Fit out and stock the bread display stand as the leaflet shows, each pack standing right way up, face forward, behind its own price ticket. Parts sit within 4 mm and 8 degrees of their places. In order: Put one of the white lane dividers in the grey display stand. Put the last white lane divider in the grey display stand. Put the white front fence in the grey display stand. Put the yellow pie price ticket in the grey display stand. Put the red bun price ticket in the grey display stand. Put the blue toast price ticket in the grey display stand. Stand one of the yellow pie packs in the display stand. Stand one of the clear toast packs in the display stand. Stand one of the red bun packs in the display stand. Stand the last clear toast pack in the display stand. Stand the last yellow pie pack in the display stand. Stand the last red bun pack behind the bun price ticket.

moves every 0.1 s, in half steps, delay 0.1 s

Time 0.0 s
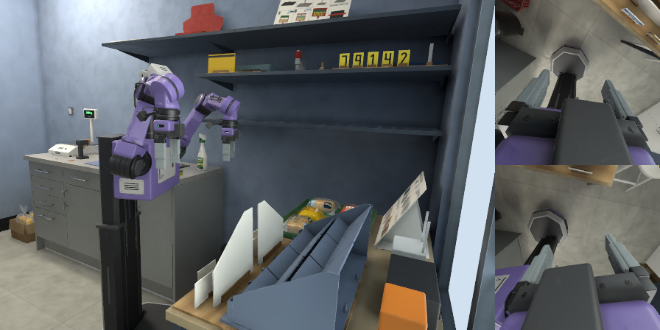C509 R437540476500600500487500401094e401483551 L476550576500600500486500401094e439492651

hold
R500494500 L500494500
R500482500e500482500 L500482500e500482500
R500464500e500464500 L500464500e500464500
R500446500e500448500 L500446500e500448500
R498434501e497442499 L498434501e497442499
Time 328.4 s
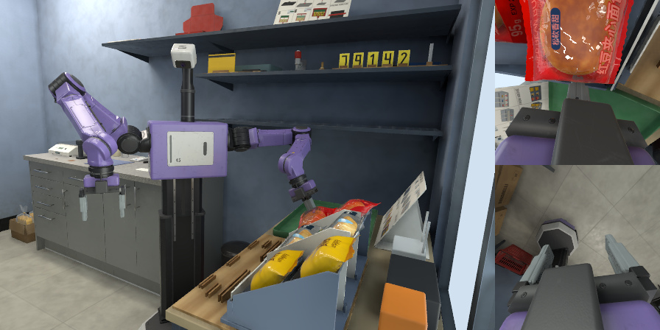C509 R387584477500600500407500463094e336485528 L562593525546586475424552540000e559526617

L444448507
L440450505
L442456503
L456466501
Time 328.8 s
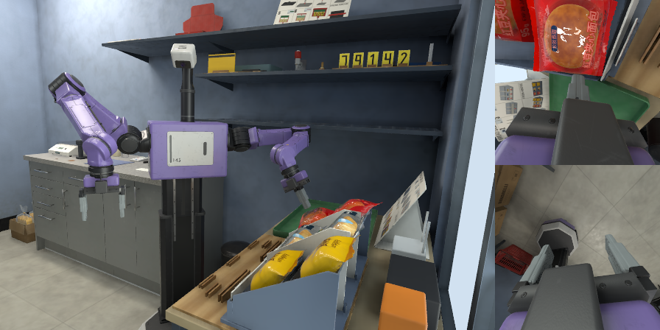C509 R387584477500600500407500463094e336485528 L553585527546586475425552540000e559524618

L474480501
hold
hold
hold
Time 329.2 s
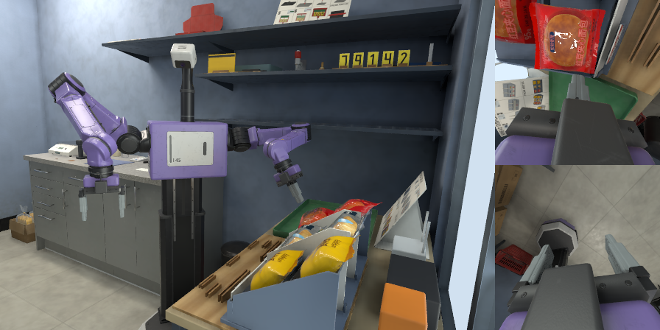C509 R387584477500600500407500463094e336485528 L548580528546586476424552540000e559522616

hold
hold
L494512488
L487526474
L483538462
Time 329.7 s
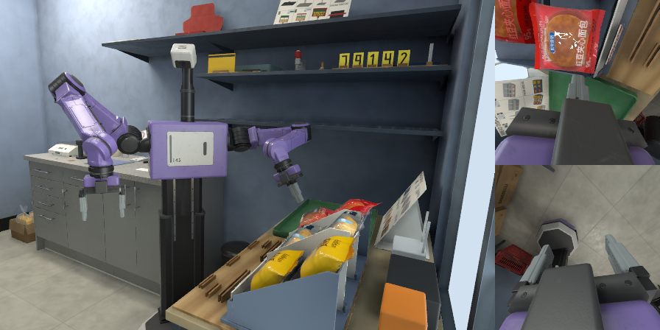C509 R387584477500600500407500463094e336485528 L547580527546586476424552540000e559521615

L481544458
L487542462
L497540472
L506536482
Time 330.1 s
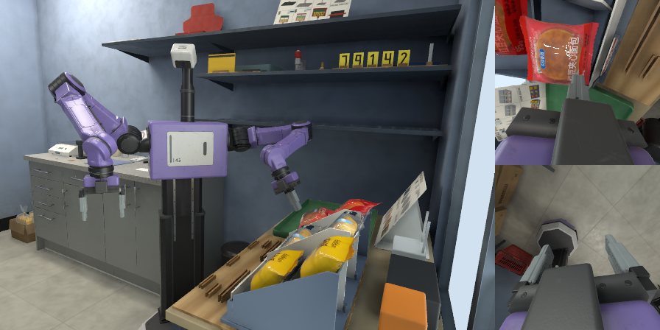C509 R387584477500600500407500463094e336485528 L545587521546586476424552540000e558519606

L512532488
L510522494
L506512496
hold
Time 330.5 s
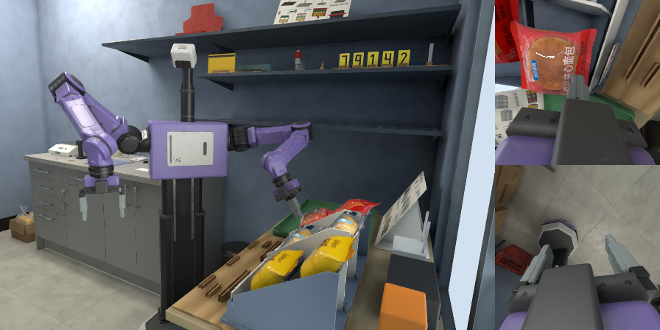C509 R387584477500600500407500463094e336485528 L546592518546586476424552540000e558520603

hold
hold
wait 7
L502504498
L504508498
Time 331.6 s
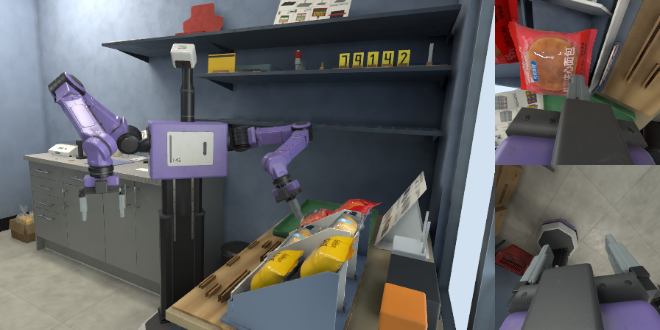C509 R387584477500600500407500463094e336485528 L546593518546586476424552540000e558520603

L506512496
L508514496
L510514496
L508514496
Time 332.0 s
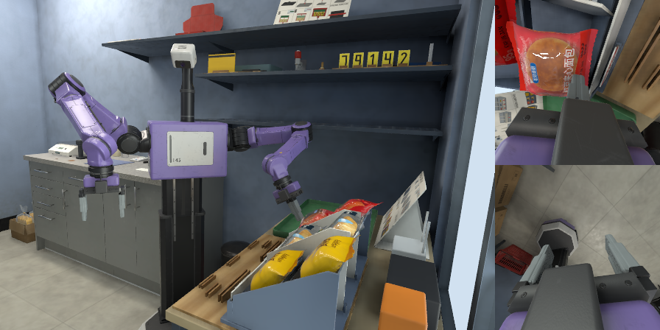C509 R387584477500600500407500463094e336485528 L547594518546586476424552540000e558521602

L508512494
L508512494
L510514494
L510514494e502512498
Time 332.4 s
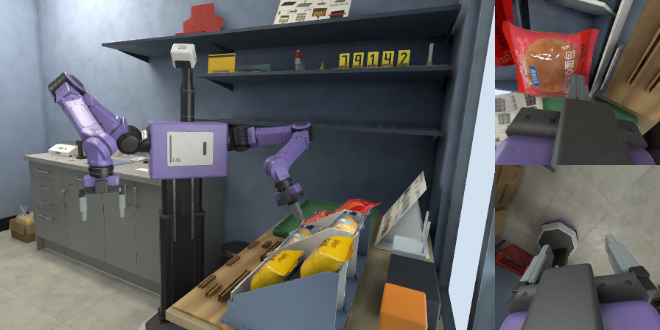C509 R387584477500600500407500463094e336485528 L548596517546586476424552540000e558521601

L510516494
L510516494
L510516494
L510516494
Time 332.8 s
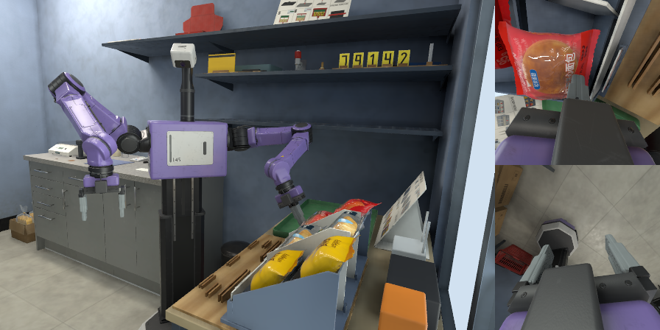C509 R387584477500600500407500463094e336485527 L549598516546586476424552540000e558523601

L510516494
L510516494
L512516494
L512516494
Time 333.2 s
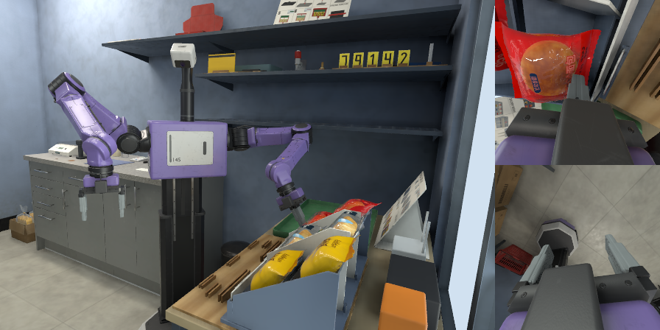C509 R386584477501600500407500463094e336485527 L550600516546586476424552540000e558523600

L510514494
hold
hold
hold
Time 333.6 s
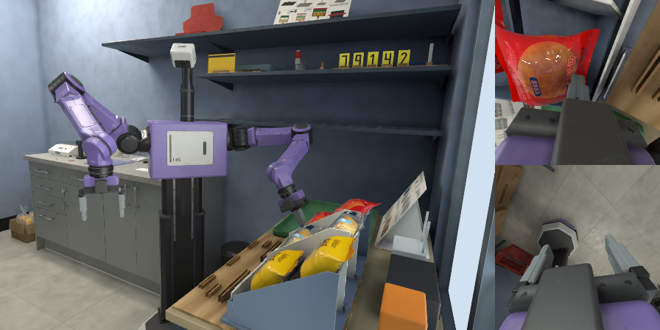C509 R386584477501600500407500463094e336485527 L551601515546586476424552540000e558524600

hold
L498502500
L492498504
L484494508
L480490512
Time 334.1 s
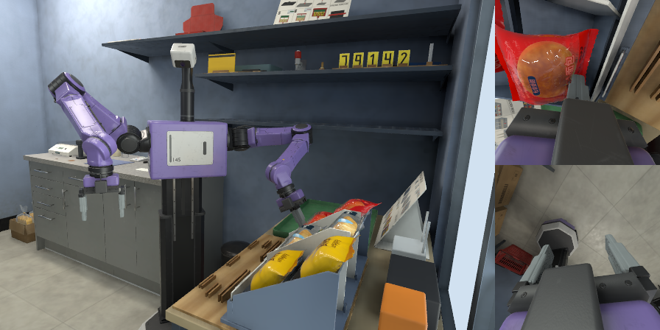C509 R387584477500600500407500463094e336485527 L550601516546586476425552540000e558523600

L472482517
L468472523
L471462529
L477452537
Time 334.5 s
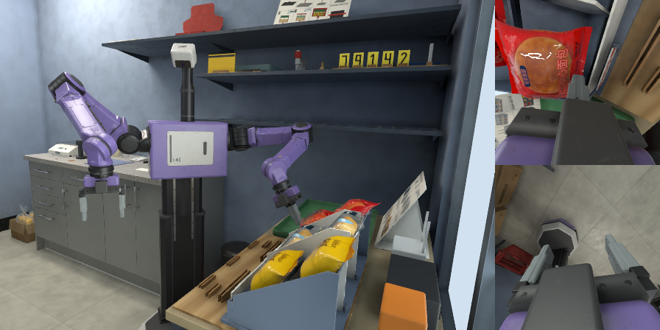C509 R387584477500600500407500463094e336485527 L546597518546586476425552540000e558522601

L489444542
L497440546
L501444544
L503450540
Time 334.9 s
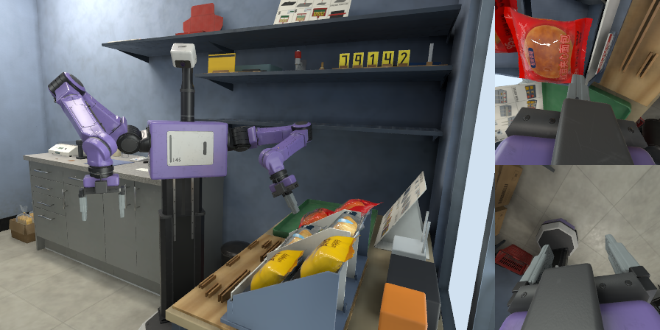C509 R387584477500600500407500463094e336485527 L544589525545586475424552540000e559521608

L503466526
hold
hold
hold
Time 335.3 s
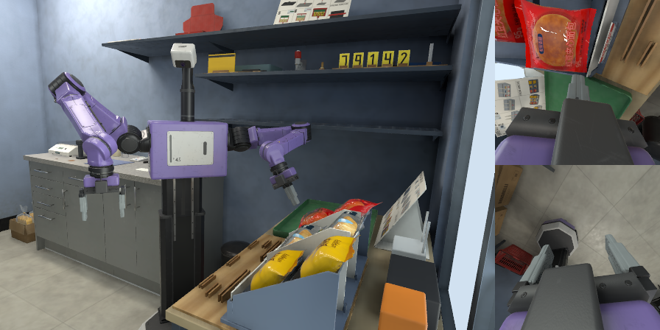C509 R387584477500600500407500463094e336485527 L544583529545586475424552540000e559521615

hold
hold
L498514496496500494500
L496528488492500488500e502510480
L494544482488502480500
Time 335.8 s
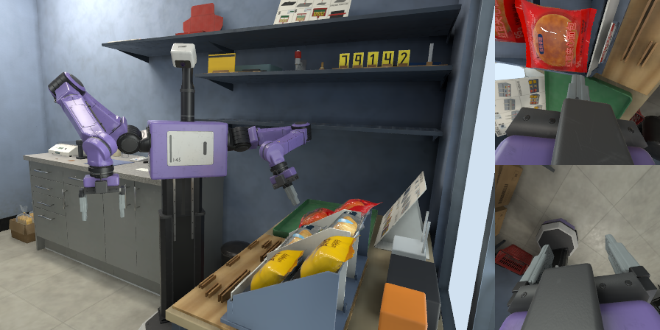C509 R387584477500600500407500463094e336485527 L544584529546585475425552540000e559521615

L494552478486502478500
L496554478484504478500
L498552478486504480500
L506544480488502484500
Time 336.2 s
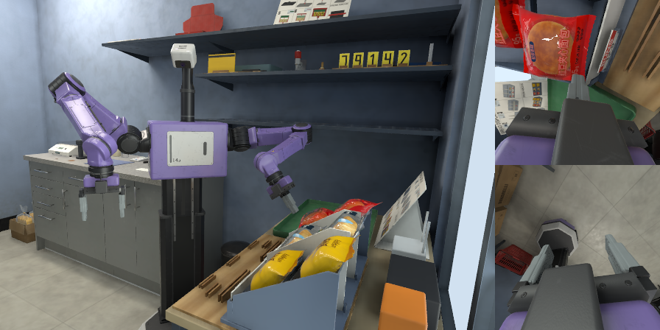C509 R387584477500600500407500463094e336485528 L543591526555578469431563536000e559523609

L514536482
L520530486
L522526488
L518518492
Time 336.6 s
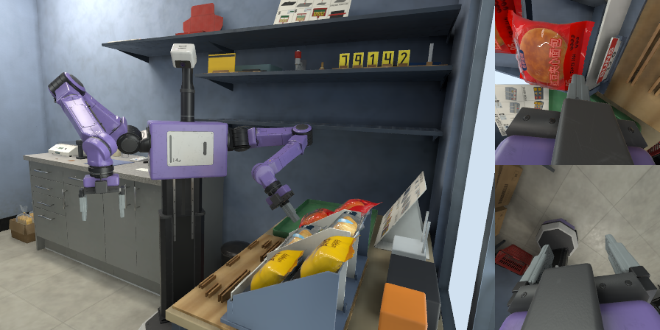C509 R387584477500600500407500463094e336485528 L545598523560572465436569533000e558524603

L510510496500502500500
hold
hold
hold
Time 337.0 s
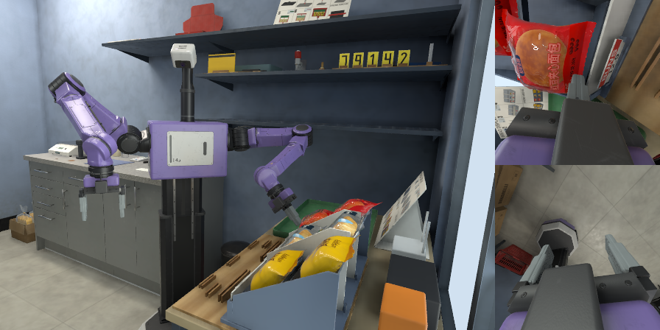C509 R387584477500600500407500463094e336485528 L547600522560572464437570534000e558525603

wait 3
L504500498
L506502496
L510502494
L512502492
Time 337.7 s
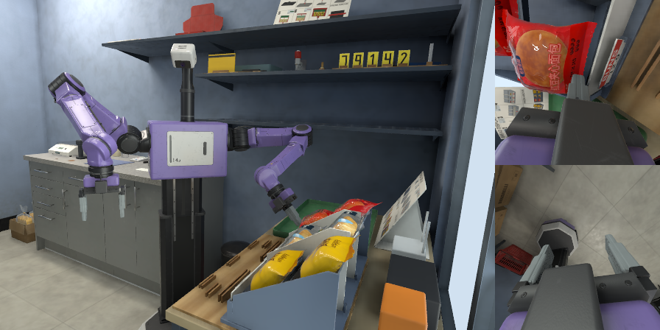C509 R387584477500600500407500463094e336485528 L547600522560572464437570534000e558525603

L512500490
L512498490
L512496490
L512496492
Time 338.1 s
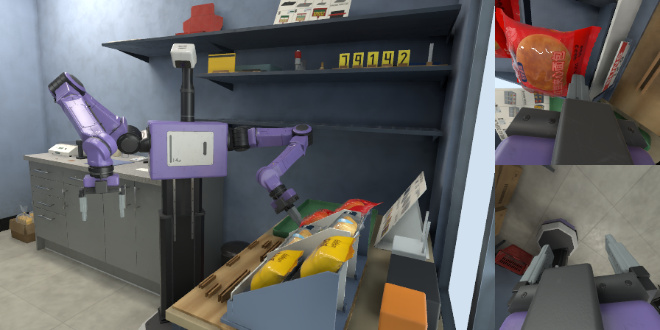C509 R387584477500600500407500463094e336485528 L549600520560572464437569534000e558525603

L512496492
L512498492
L512500490
L512502490
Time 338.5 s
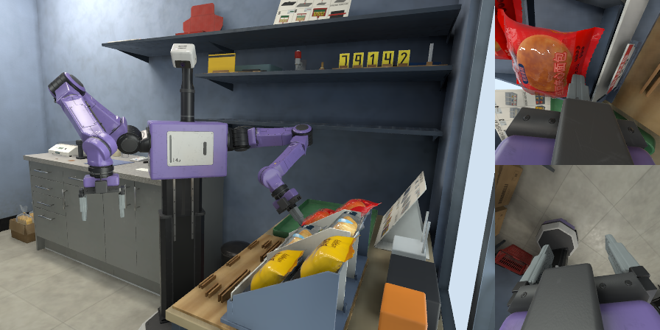C509 R387584477500600500407500463094e336485528 L551600519560572464436569534000e558524603

L514504490
L514504492
L512504492
L512504492
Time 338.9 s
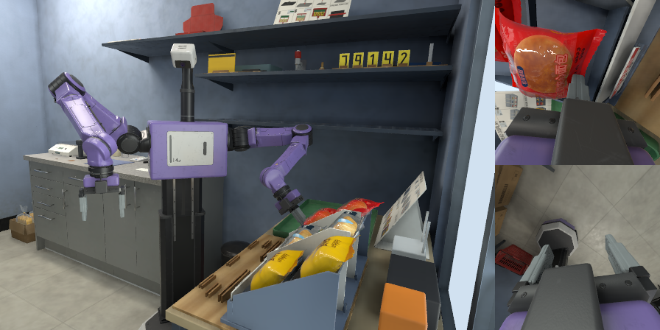C509 R387584477500600500407500463094e336485528 L553600517560572464436569534000e558524602

L512504492
hold
hold
hold
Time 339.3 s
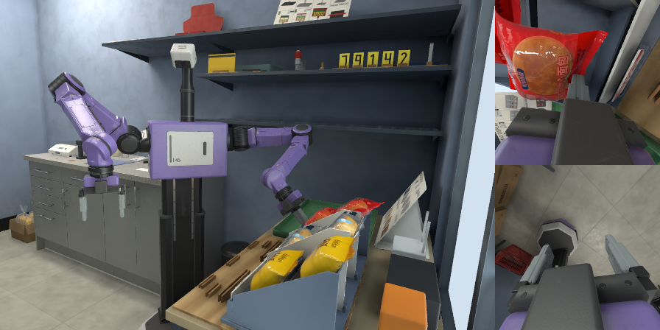C509 R387584477500600500407500463094e336485528 L554601516560572464436569534000e558524602

hold
L504504494
L502506490
L500508490
L500510492
L498514494
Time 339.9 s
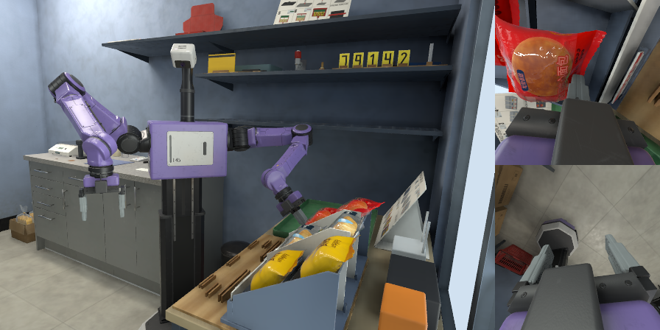C509 R387584477500600500407500463094e336485528 L554601515560572464436569534000e558524601

L496514498
L494514500
L492512502
L490510504
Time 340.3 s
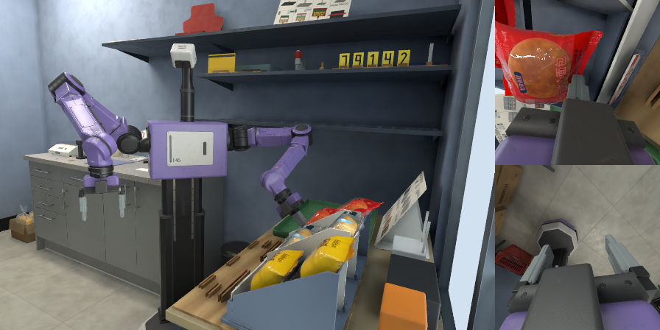C509 R387584477500600500407500463094e336485528 L553603515560572464437570534000e558525599

L488506506
L484500508e500504500
L480494510e502506506
L478488512e502502508
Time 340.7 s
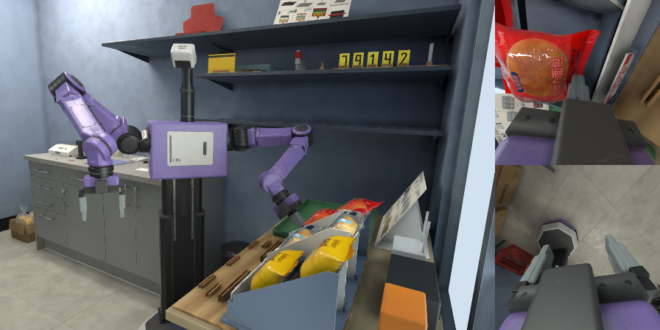C509 R387584477500600500407500463094e336485528 L551604516560572464437570534000e558525599

L474484515
L470474519
L465468525
L467458531
